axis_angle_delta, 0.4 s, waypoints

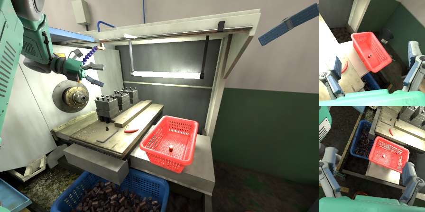R 421 -31 519, -18 74 -65, 95 29 7, 116. L 433 525 416, 71 -62 -33, -32 -70 64, 116. Base. Head 30 22. Camera 123 48 480, 80 46 -38, 50 -87 0

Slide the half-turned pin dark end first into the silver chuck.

right position: 0.0 0.0 0.0; rotation: 0.05 -0.97 0.25 0.1
left position: 8.1 -5.9 -0.7; rotation: -0.99 -0.15 -0.06 24.3
base: 0.0 0.0 0.0
